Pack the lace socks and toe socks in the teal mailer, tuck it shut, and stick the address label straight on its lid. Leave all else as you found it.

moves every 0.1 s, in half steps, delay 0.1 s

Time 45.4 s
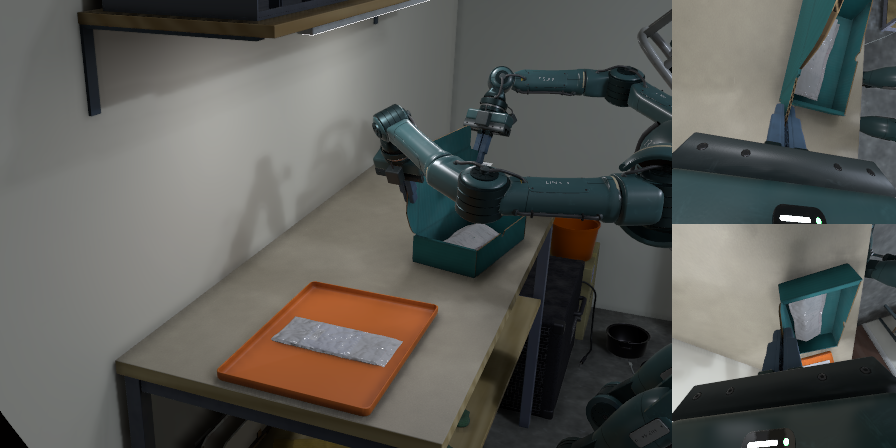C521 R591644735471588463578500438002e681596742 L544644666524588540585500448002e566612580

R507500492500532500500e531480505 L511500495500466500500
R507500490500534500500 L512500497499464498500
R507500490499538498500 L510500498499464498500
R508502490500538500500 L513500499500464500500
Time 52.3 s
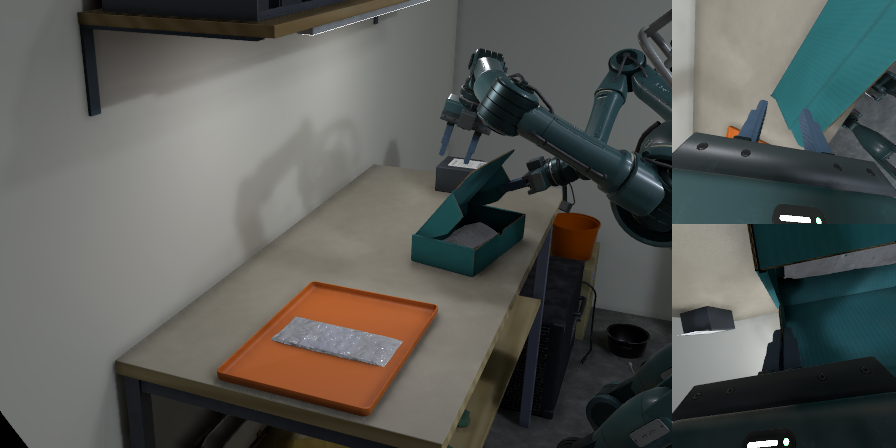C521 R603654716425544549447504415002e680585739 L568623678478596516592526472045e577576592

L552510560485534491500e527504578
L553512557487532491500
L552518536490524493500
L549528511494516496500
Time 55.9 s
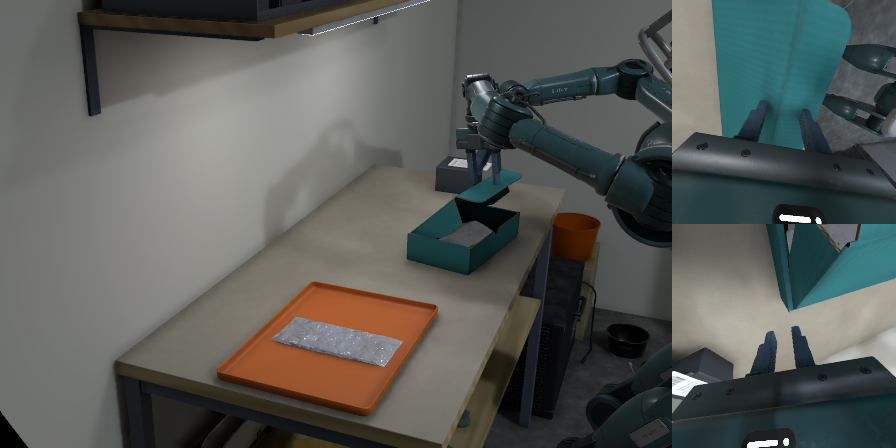C521 R588652737463593497450477417022e685592743 L588642689512599492581485443046e582589619

R420528446475498483500
R421530444475498485500
R429534440478498486500
R439538444483500488500
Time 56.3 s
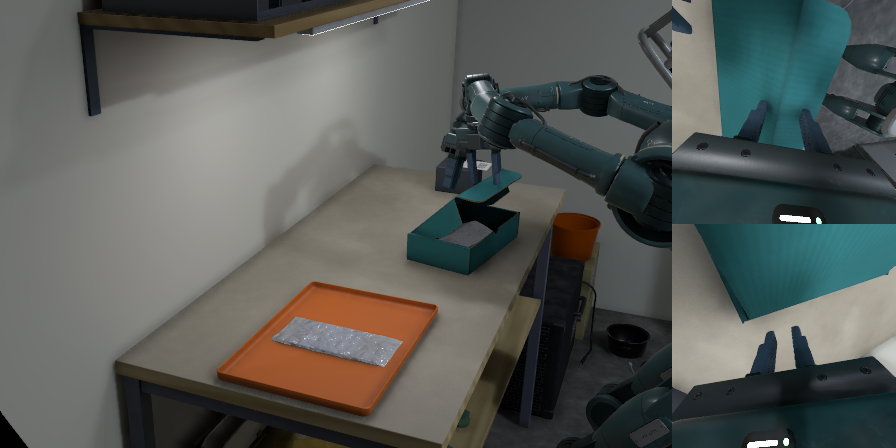C521 R571658725476594478448468421022e661600732 L588642689512599492581485443046e582589619

R452544449490500493500
R467550456
R477546464
R484540470
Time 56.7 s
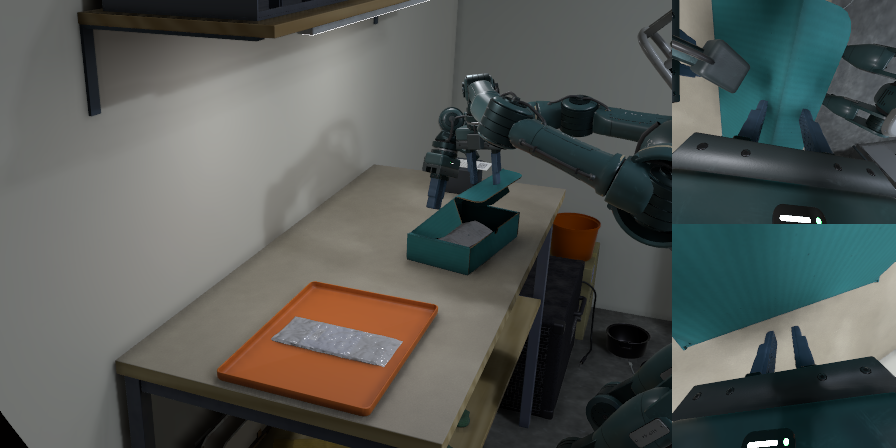C521 R562668713481594471447465423022e647609718 L588642689512599492581485443046e582589619

R497524479
R513512485 L497506499502500504500
R521502488 L499520498508498512500
R526500484 L503536497515498522500
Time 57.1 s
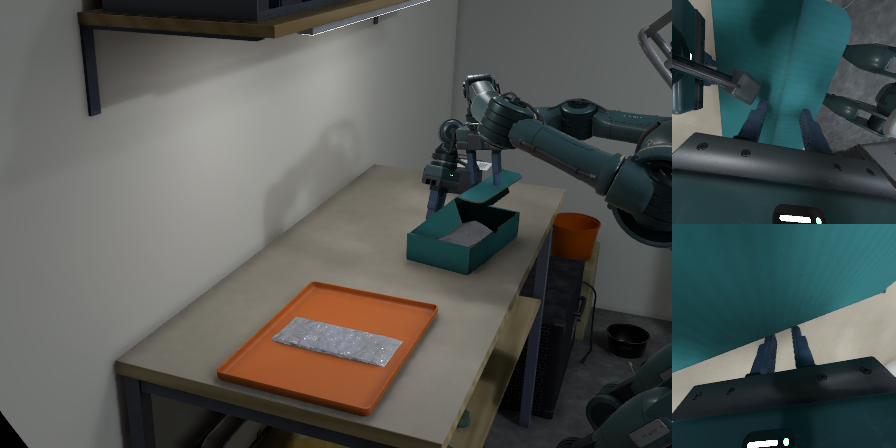C521 R562673709480594472447466423022e647611718 L588642689510599493581487443046e582589619

R523500483499500498500e518480520 L504546494519498527500
R519500485e515482513 L502550495521498530500
R515502484e509496509 L497550497521498532500
Re504502505 L493546499523498531500
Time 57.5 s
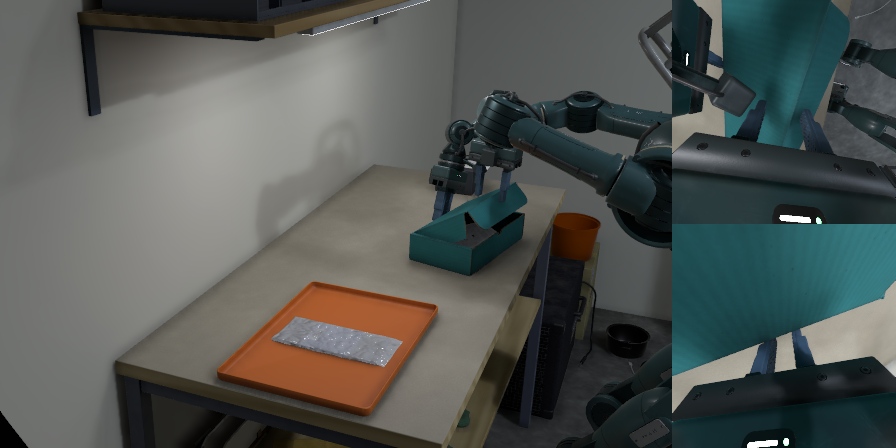C521 R566672707479594473446466423022e651608723 L591651688492600505581509443048e579588613

R508502490 L493544499524498533500
R507502490 L495538498521498532500
L497532497520498528500e508484503
L495526498518498525500e509486505
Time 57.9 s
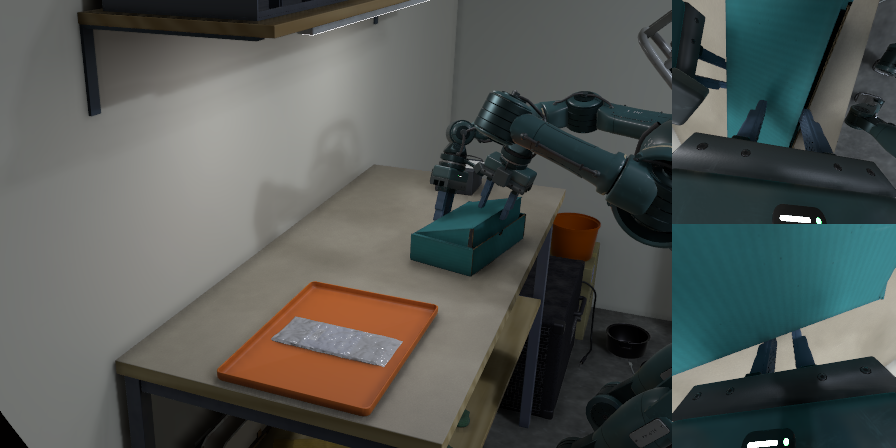C521 R566672707479594473446466423022e651608724 L593659687472594519577534446047e579585611

L492514502512498516500e506492504
hold
hold
R506502493498498496540 L496504500497498493500
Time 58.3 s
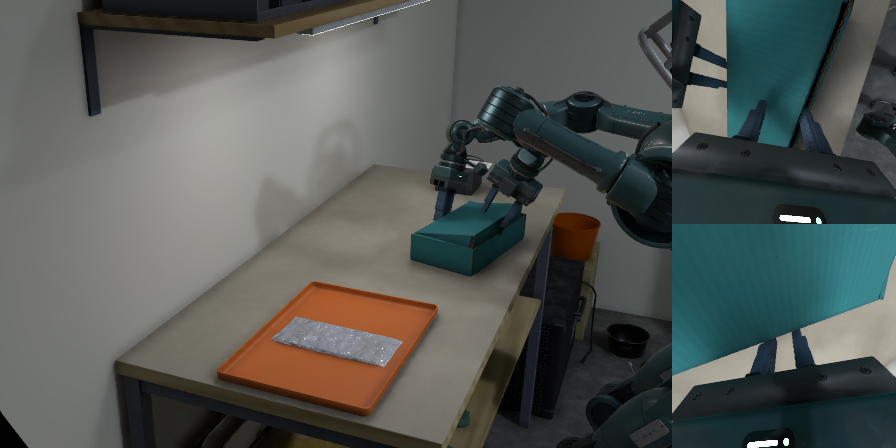C521 R566672707479594473446466423022e651608724 L593662686465590524574543448047e580583612

R506502493498498496540 L499508498488498484500
R506502493499498498540 L498510496483498477500
R504500498 L497510499481500473500
R501490522 L497510499480500472500
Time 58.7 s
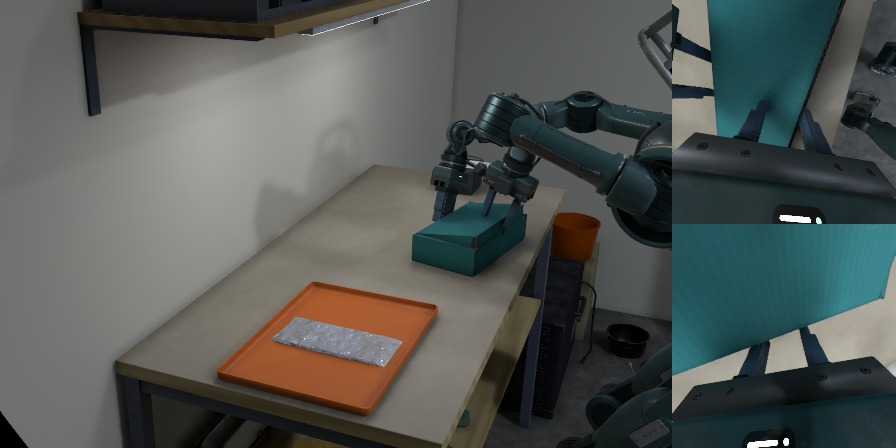C521 R566672706480594473446466423047e651608724 L594663685479597514579526444046e579586612

R499480545 L499512498480498472500
R504476557503492507500 L499512498480498472500
R511480557510484513500 L499512498479500470500
R517482556515478517500 L499512498480500472500
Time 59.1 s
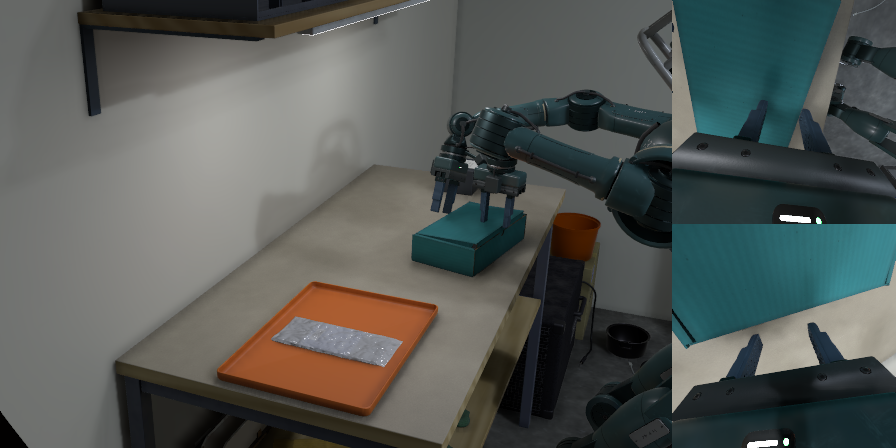C521 R567668716478594474451466420064e653607725 L594665685500600500582499443045e577593614

R521484554515476519500 L499512498485500476500
R524484553517474518500 L498512501488498484500
R524484553519474518500 L497510499493498490500
R522484552519476518500 L497512499496500495500
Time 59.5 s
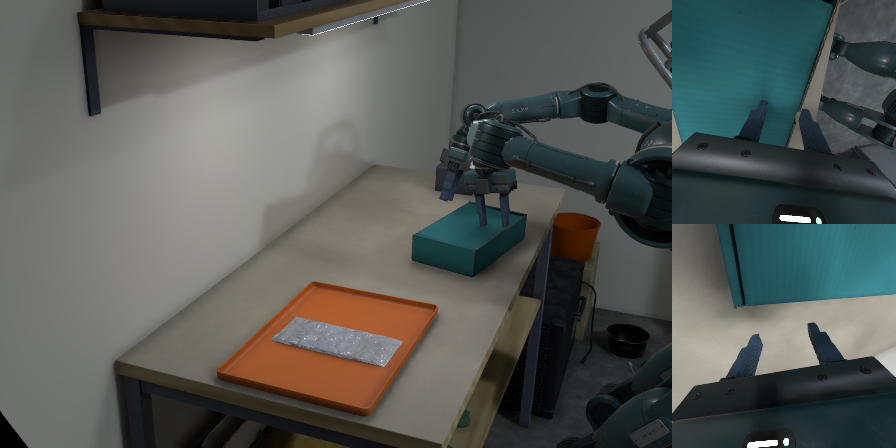C521 R572664727469593481472472408064e662605733 L594666685516598489581481444045e578600617

R522486554519476518500
R523484551521474517500e549486526
R525484550521476517500e548484524 L499512498
R527484549522476514500e552490522
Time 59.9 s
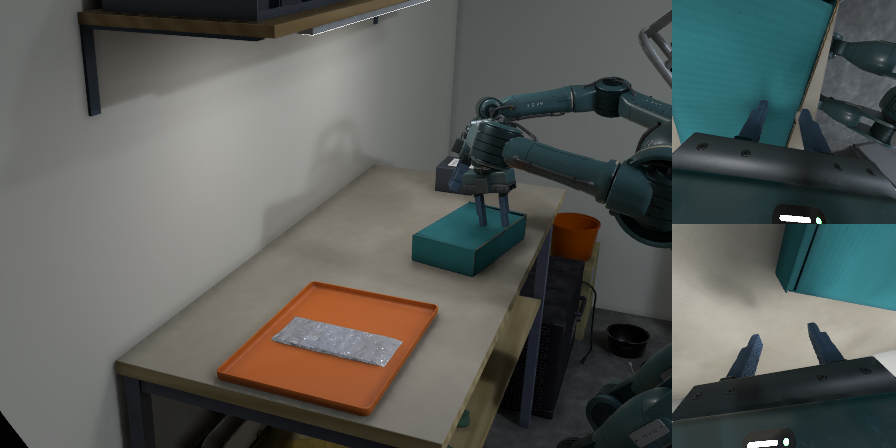C521 R578661739460591489493485401064e672602740 L594666685516598488580480444045e578600618

R529482548522476514500
R531482548524476513500
R530482546524478513500
R532482545524478513500
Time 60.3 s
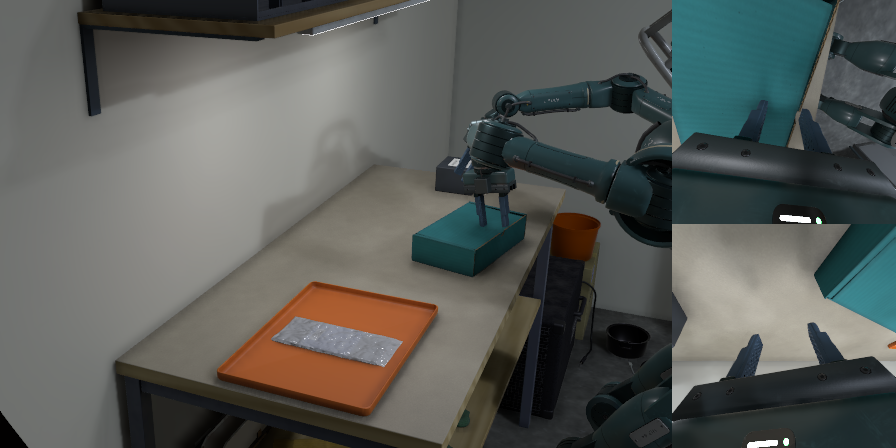C521 R585657749452588497512503401064e684601744 L594666685516598489580480444045e578600618

R533480544526478512500
R533482544525478511500
R533486544527478510500
R533488547527478510500
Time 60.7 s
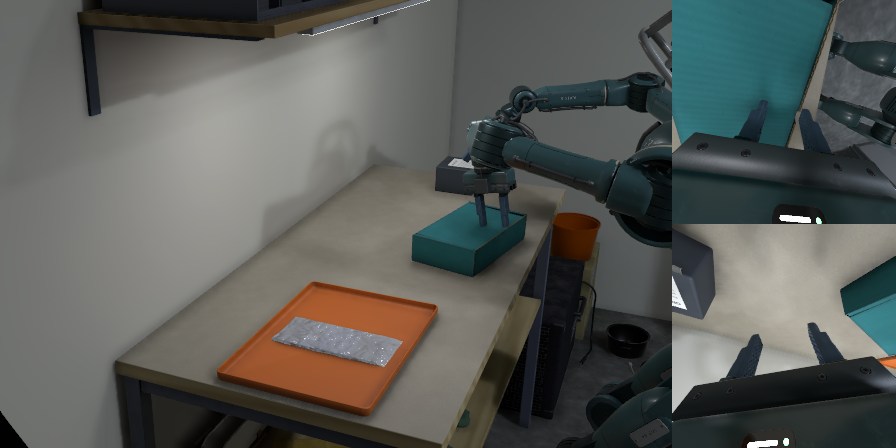C521 R592652759444583505527524407064e696601748 L594666685516598489580480444045e578600618

R533492547528478509500
R531496548528480509500
R530498546528482509500
R529500548529482506500e538504500
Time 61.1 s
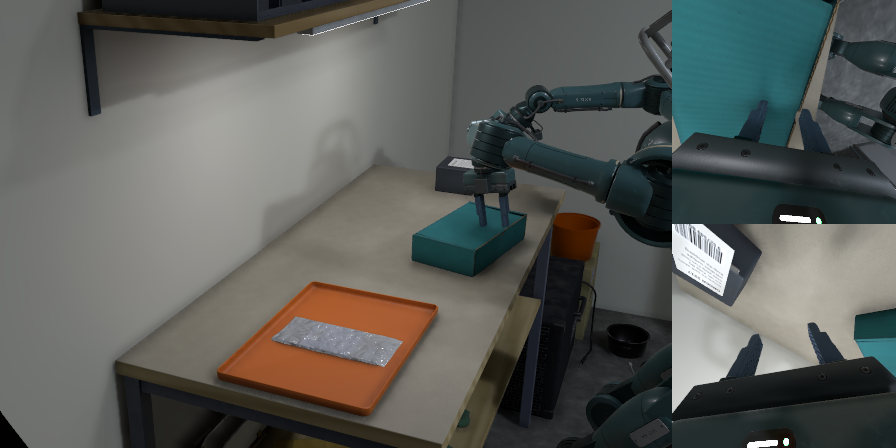C521 R600650769437576513539545420064e707603749 L594666685516598489580480444045e578600618

R527504549529480506500
R527508549529482506500
R528512551531484505500
R526512552531484505500
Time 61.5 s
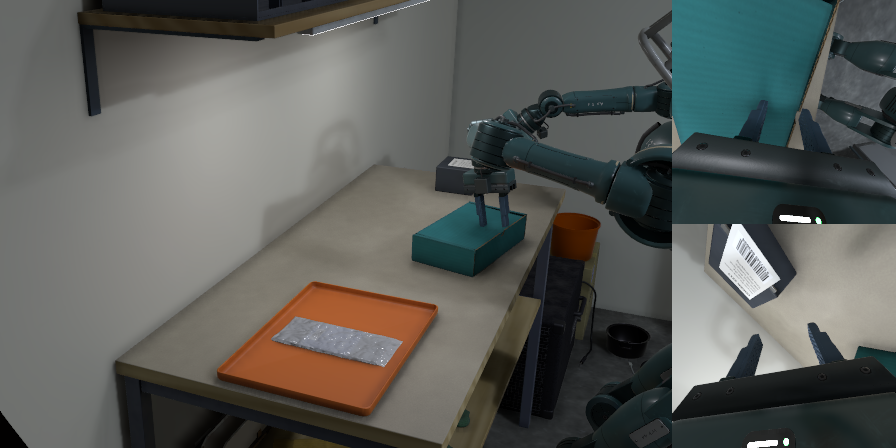C521 R606651779431569520546564439064e715605749 L594666685516598489580480444045e578600618

R526514552531484505500
R527514554533484505500
R526512552532486503500
R524512548529488502500
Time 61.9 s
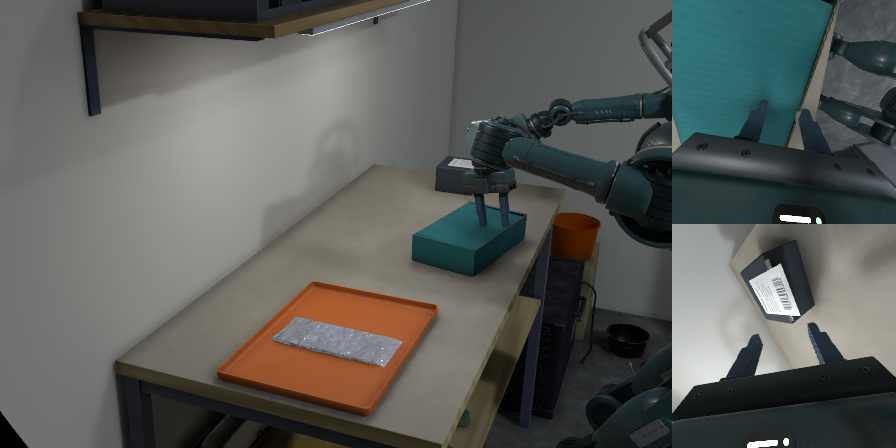C521 R612654791426561528550578463064e721609749 L594666685516598489580480444045e578600618

R520510539525490502500
R513506523515494500500
R503502507
R498502501
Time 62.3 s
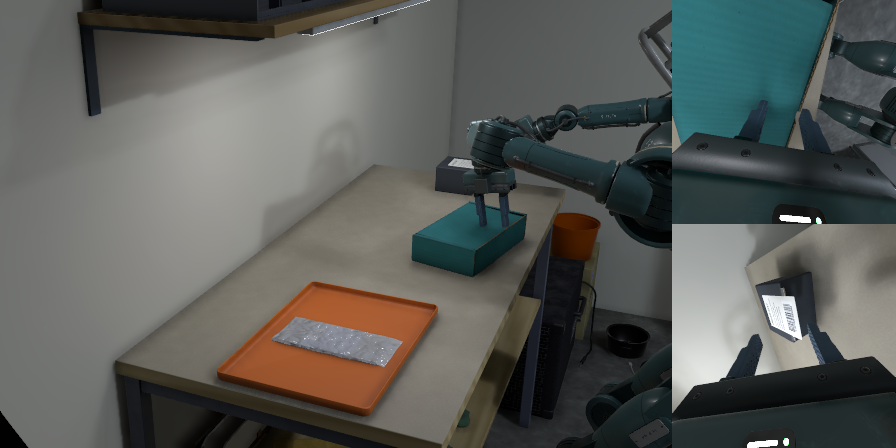C521 R616655797424556532552583478064e725611748 L594666685516598489580480444045e578600618

R498502501500500500500
hold
R496504502 L499508498
R485512507 L497484497
R473520513 L489456494502500499500
R471522513500502500500e460498505 L458440486512498503500
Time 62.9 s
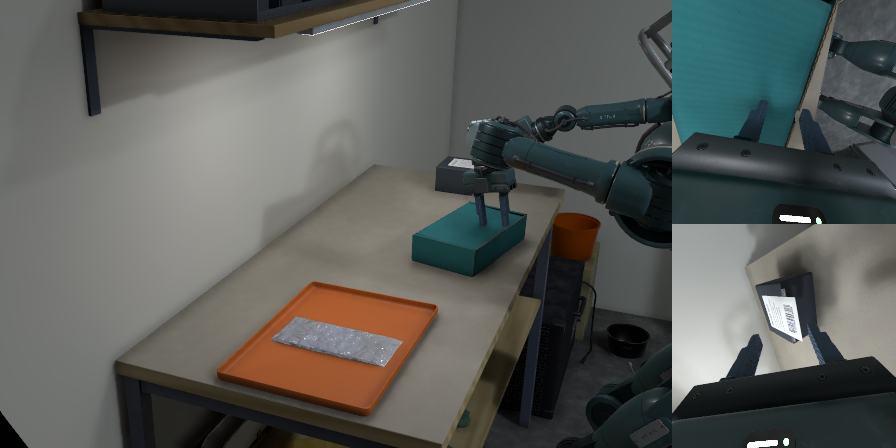C521 R615656798424556532552583479064e723611748 L594665685516598488580480444045e578600618

R474518510 L429442475520498506500
R483510506 L413450469526498508500
L409454469528498509500e474476411
L423462472524498509500e481486425
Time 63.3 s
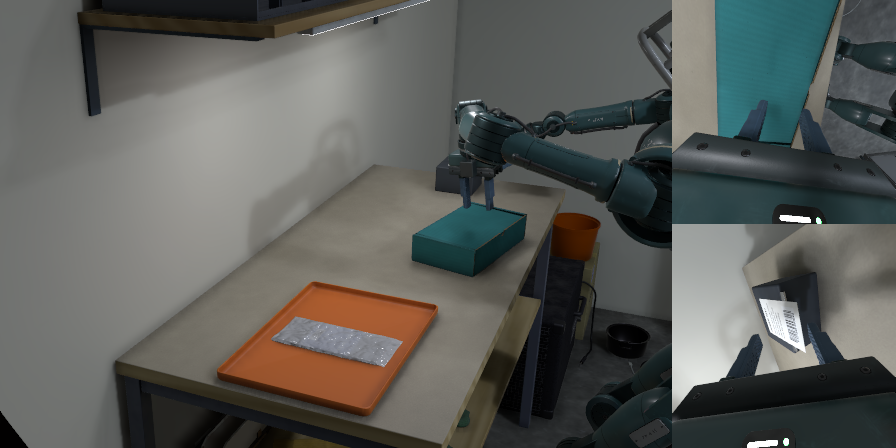C521 R609660800424556533552583478064e716611749 L581653680512599502581491443045e573594604

L443472478519498507500e487494444
L469488490
L490496498
hold
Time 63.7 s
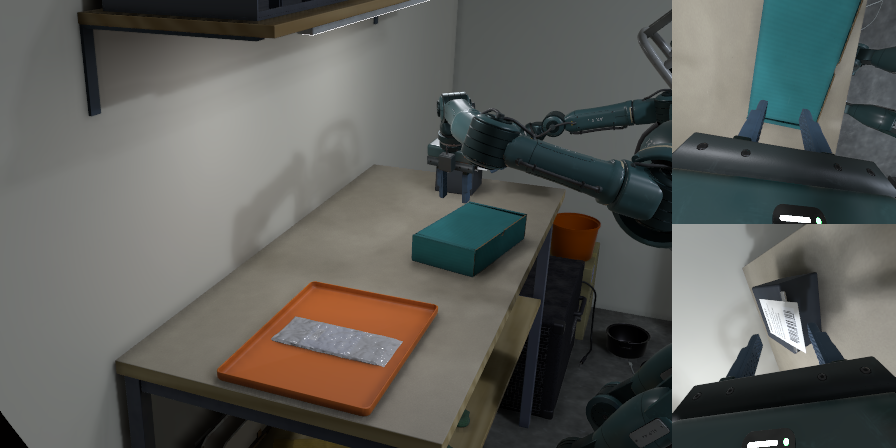C521 R609660800424556533552583478064e716611749 L568646675508598516582503443045e570591592

hold
R500500500500500500460 L500502500500500500483
R500500500500500500460
R500502500500500500460
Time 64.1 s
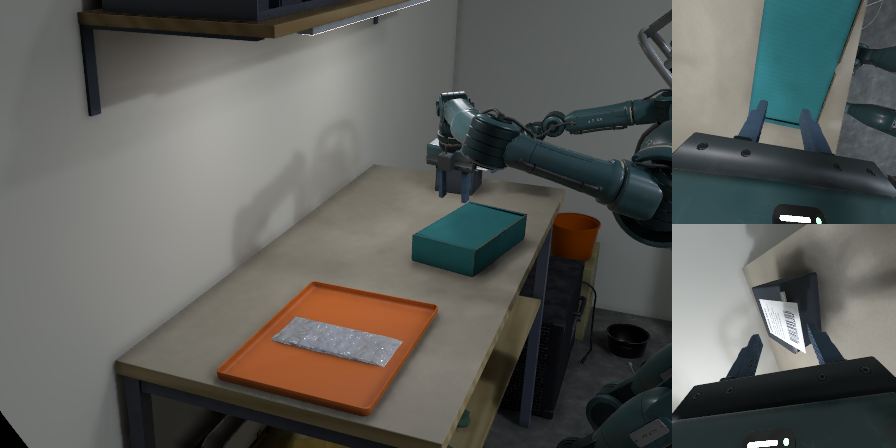C521 R609660800424556533552583478060e716611749 L568646676508598516582503443041e570591592

R500502500500500500460
R500500500500500500460
R496498502501500502466 L500500500
hold
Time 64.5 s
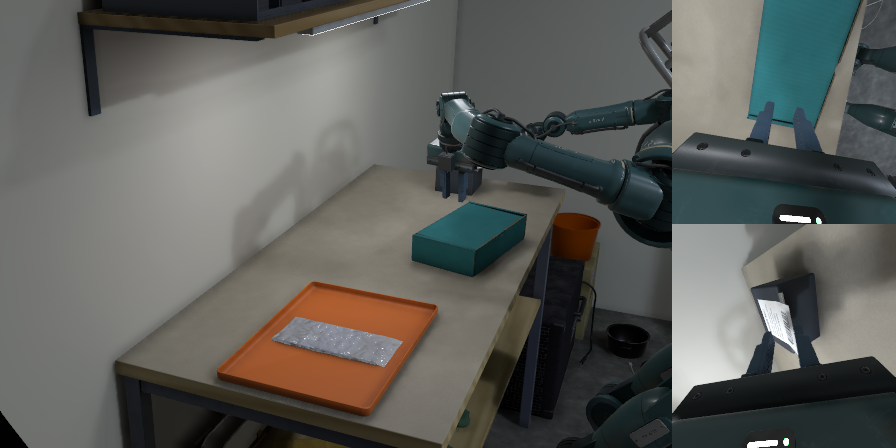C521 R610660800424556533552583478024e717611749 L568646675508598516582503443028e570591592

hold
hold
hold
R500496500
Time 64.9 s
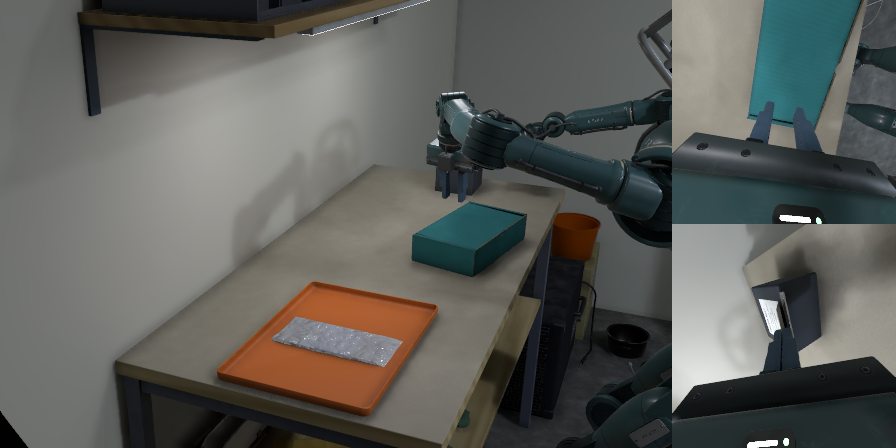C521 R609660800424556533551583478000e716612749 L568646675508598516582503443028e570591592

R510480498
R523464492
R530452488
R527450487
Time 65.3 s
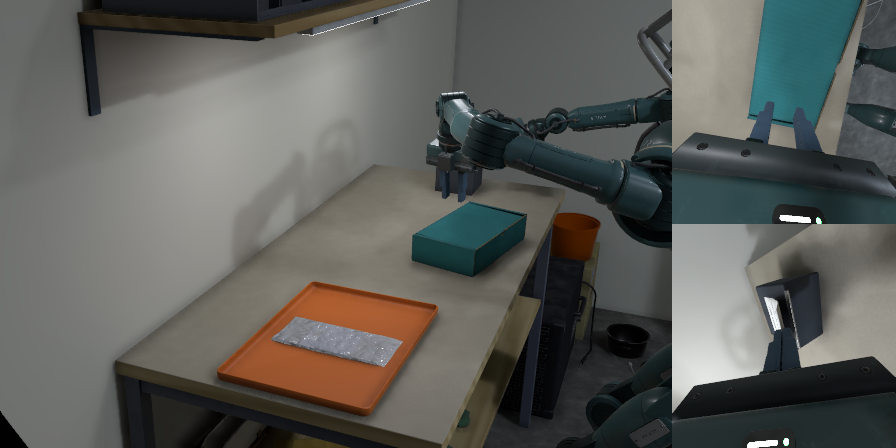C521 R612656799424556533551583478000e720610749 L568646676508598516582503443028e570591592

R525452486
R523456483
R518460476
R511468466
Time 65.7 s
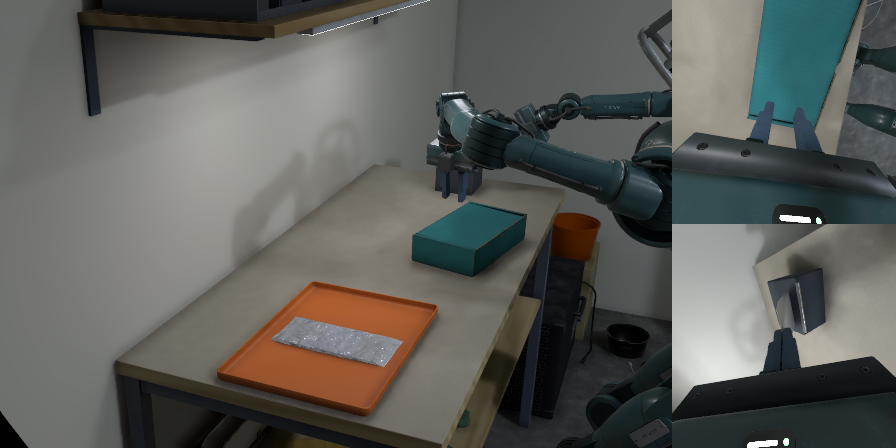C521 R618646796424556533551583478000e728608747 L568646676508598516582503443028e570591592

R498476444501504502500
R485482419501506502500
R474488406502506504500
R469492400502504504500
